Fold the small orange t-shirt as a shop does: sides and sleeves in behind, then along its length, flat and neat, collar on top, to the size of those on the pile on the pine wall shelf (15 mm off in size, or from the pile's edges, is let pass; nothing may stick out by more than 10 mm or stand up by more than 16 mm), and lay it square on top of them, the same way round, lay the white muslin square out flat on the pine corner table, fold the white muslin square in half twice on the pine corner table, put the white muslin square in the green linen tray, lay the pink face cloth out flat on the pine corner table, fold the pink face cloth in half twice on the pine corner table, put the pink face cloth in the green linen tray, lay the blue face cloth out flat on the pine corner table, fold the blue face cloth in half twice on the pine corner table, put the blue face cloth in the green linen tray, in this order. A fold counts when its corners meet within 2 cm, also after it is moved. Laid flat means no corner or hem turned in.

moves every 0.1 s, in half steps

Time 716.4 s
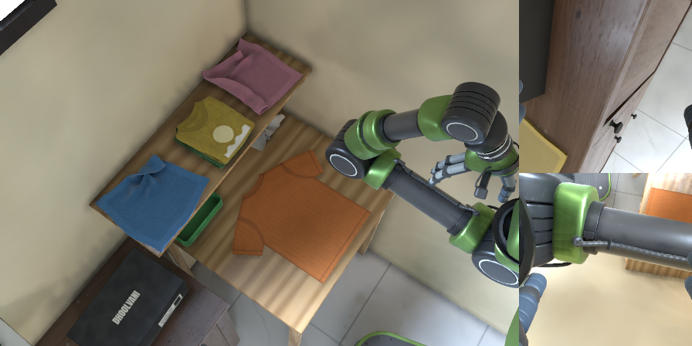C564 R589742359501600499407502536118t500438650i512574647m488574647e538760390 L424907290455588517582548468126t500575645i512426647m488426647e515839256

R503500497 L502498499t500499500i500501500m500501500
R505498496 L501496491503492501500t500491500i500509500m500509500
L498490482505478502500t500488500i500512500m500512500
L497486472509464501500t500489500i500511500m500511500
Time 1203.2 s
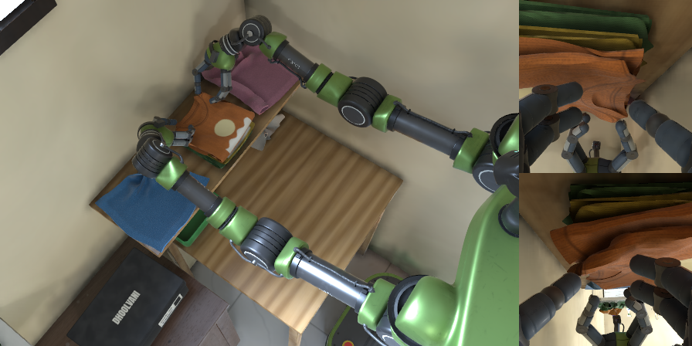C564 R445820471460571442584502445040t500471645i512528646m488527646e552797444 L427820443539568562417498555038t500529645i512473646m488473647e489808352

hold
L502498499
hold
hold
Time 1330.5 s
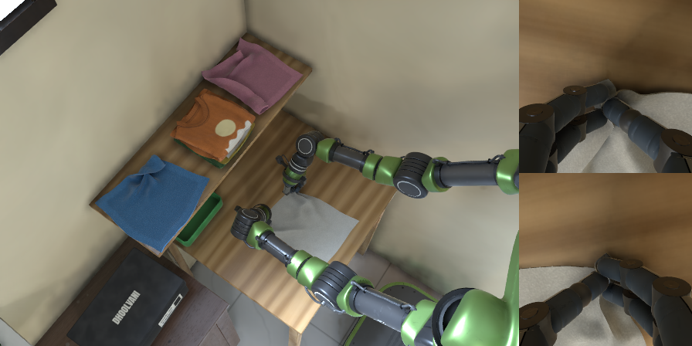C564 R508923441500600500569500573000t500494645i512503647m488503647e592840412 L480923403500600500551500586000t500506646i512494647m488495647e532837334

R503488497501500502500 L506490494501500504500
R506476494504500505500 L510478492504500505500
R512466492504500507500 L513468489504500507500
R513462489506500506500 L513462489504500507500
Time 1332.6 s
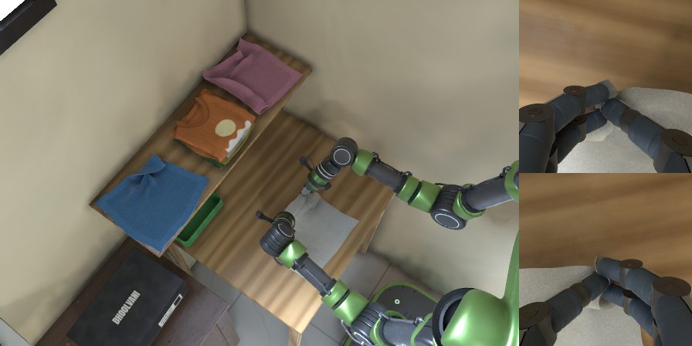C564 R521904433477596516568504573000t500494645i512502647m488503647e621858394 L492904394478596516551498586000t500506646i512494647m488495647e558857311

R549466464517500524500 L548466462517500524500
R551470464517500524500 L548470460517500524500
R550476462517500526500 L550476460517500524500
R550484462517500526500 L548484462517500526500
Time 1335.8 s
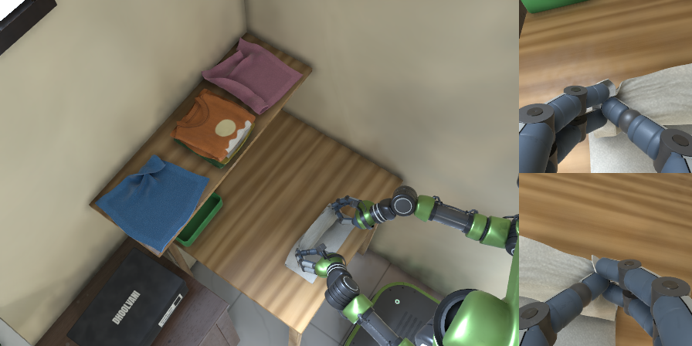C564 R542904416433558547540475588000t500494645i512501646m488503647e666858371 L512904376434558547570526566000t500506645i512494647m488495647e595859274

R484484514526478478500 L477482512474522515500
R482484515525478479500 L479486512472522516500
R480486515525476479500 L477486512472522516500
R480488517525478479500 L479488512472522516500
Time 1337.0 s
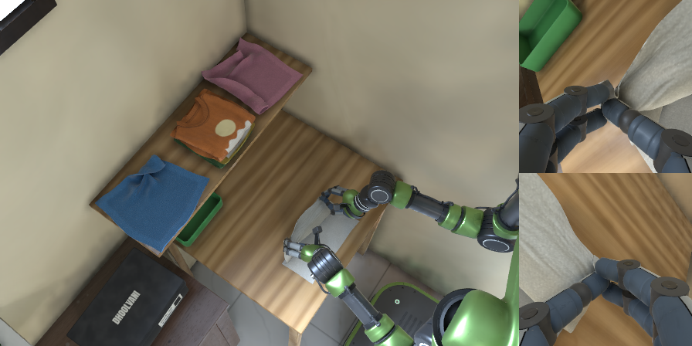C564 R533900422435561545495437578000t500494645i512500646m488503647e649862379 L503900383436561547575563521000t500506645i512495647m488495647e582862288

R519518494518486490500 L509518484486512513500
R527524491516488492500 L518524479487510513500
R530528488517490494500 L521526476489510512500
R532528487515492495500 L523528473489508512500
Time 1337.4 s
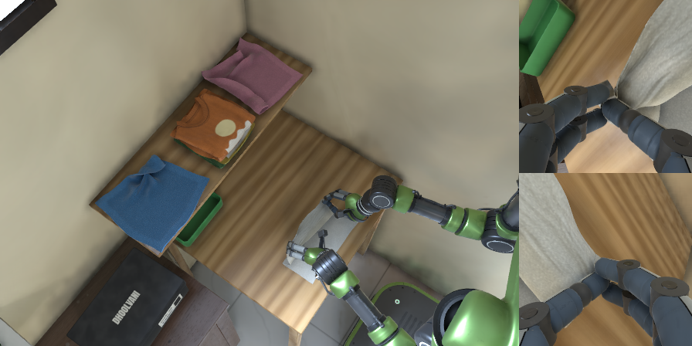C564 R536903420433559546488431571000t500494645i512500646m488503647e652861378 L506903381435560547572569512000t500506645i512495647m488495647e584861286

R535530484514494497500 L524530473491508511500
R537532483512496498500 L528532471493506511500
R540534482510496499500 L530534469496504512500
R540532482511496501500 L531534468498504511500
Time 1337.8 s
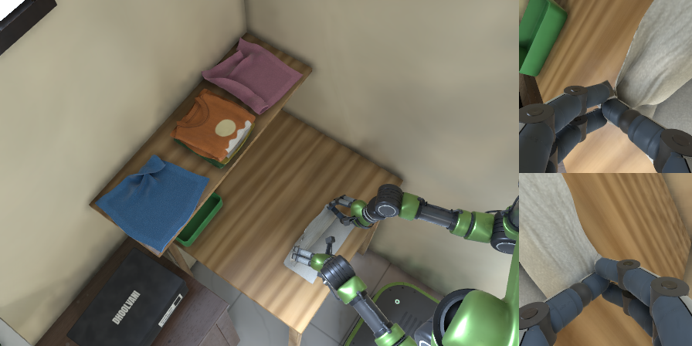C564 R540907417432557547485428567000t500494645i512500646m488503647e657861377 L510907378434558548569572508000t500506645i512495647m488495647e587861281

R542534481511498501500 L531534466498502511500
R540532482511498501500 L530532469497502510500
R532524489 L521524474
R521516495
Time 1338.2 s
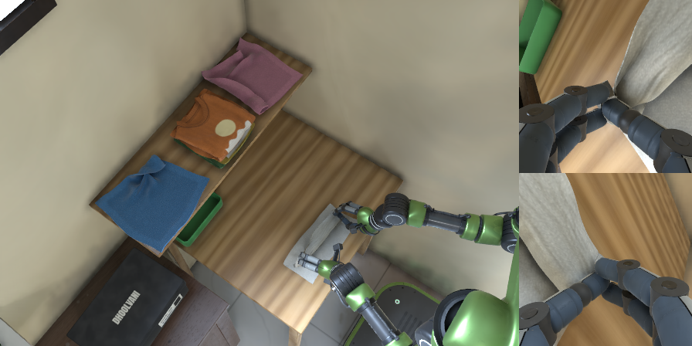C564 R545911413431554548485424564000t500494645i512500646m488503647e663859376 L515911375432555549565575506000t500506645i512495647m488495647e590860276

L504508486
hold
hold
hold
R504498505492508501500 L497498497504492494500
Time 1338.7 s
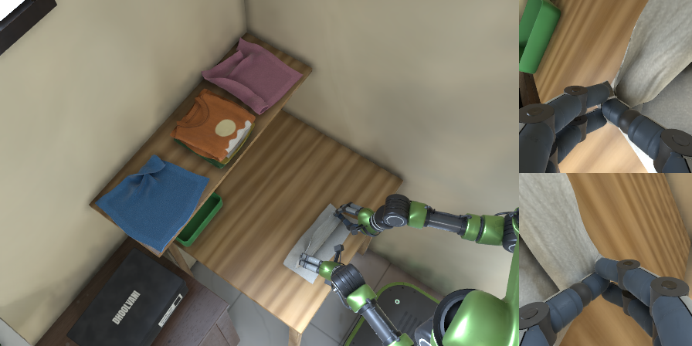C564 R545912413431554548485424563000t500494645i512500646m488503647e664859376 L516912374432555549565576506000t500506645i512495647m488495647e590860275

R498492505484514503500 L494494502510486486500
R491488505477520506500 L492490507514482478500
R489488504473522507500 L492488509515480476500
R486488503471522508500 L491486511517478475500
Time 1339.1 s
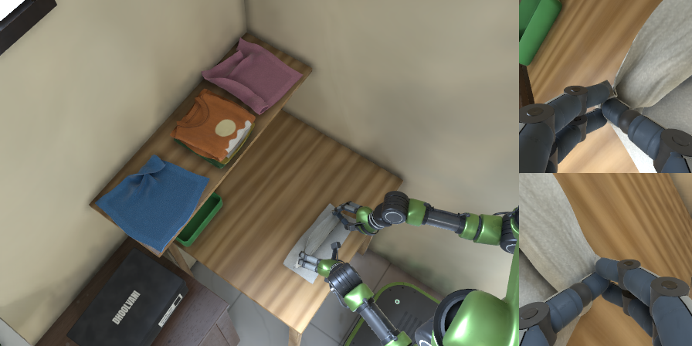C564 R544911414433557547492431572000t500494645i512501646m488503646e662860375 L515911375434558547571569516000t500506645i512495647m488495647e590860276

R486488503469522508500 L492486513517476475500
R484486503469524508500 L490486514516476473500
R483486506469526508500 L490488514516476473500
R484488508468526507500 L487488513516474473500
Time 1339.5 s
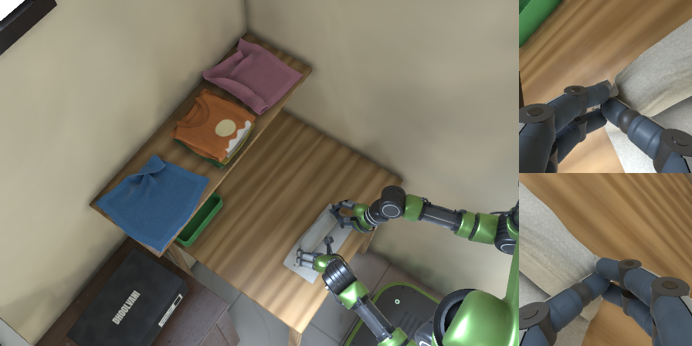C564 R541909414436562546504444582000t500494645i512501646m488503646e659860376 L513909378436563544577556531000t500505645i512495647m488495647e588861279

R484488510470526506500 L485488511517472475500
R485488511470528506500 L485488511517472475500
R485488511470528506500 L484488510516472473500
R485490511469528508500 L482488510516472473500
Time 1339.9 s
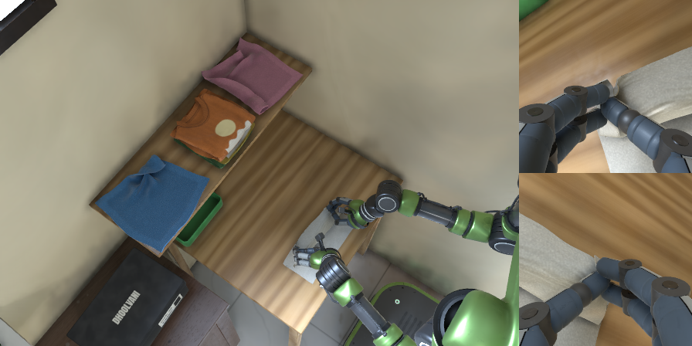C564 R539908416441567545517456588000t500494645i512502647m488502646e656861376 L511908379438567541578544545000t500505645i512495647m488495647e587861282

R486488513469528508500 L482488510516472473500
R484488514471528508500 L482490510517472475500
R486488513470528506500 L482488510517472475500t500469479
R486488513470528506500 L482488510516472473500
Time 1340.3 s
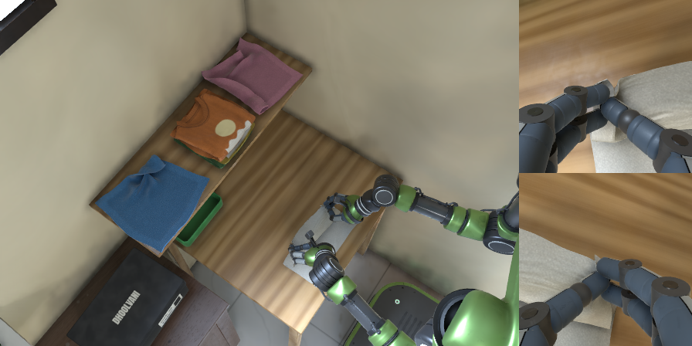C564 R536906418445573541534474590000t500494645i512502647m488502646e652861377 L508906381443573538574526562000t500505645i512495647m488496647e585861285

R484488514470528506500 L482488510516472473500
R484490514470528506500 L482490510514472474500
R484490514470528506500 L480490511515472476500
R482492515472530505500 L480492511513470477500
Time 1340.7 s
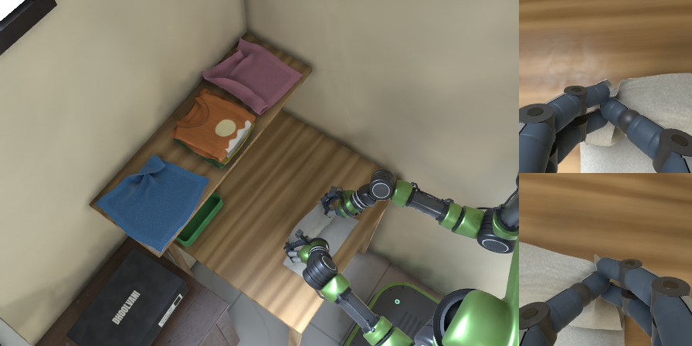C564 R534905420449577537548490587000t500494645i512502647m488502646e649862378 L505905383448578536566511574000t500505645i512495647m488496647e582862288

R482494515474532505500 L479494513513468477500
R480496515474532505500 L479496513511468477500
R480496515475534502500 L477498514511468477500
R478498516475534502500 L477498514509466478500
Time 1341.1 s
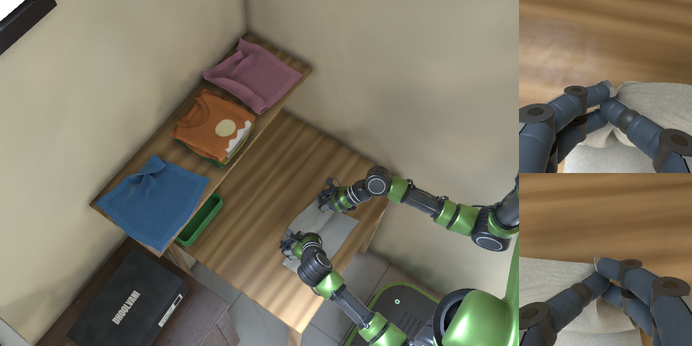C564 R531904423453582534562503578000t500494645i512502647m488502646e645862380 L501904385452582532553498585000t500505645i512495647m488496647e580862291

R479498518475534502500 L475498515509466478500
R479498518475534502500 L477498514509466478500
R479498518475534502500 L477498514509466478500
R479498518475534502500 L477498514509466478500
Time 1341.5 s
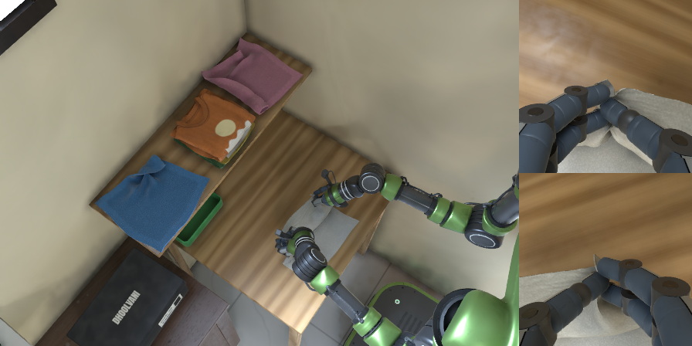C564 R527904426459586531575513565000t500494645i512502647m488502646e641862382 L498904387457586528536488593000t500505645i512495647m488496647e576862294

R479498518475534502500 L477498514509466478500
R479498518475534502500 L475498515509466478500
R480498515477532501500 L477498514509468478500
R485498511484524501500 L484498510507476485500
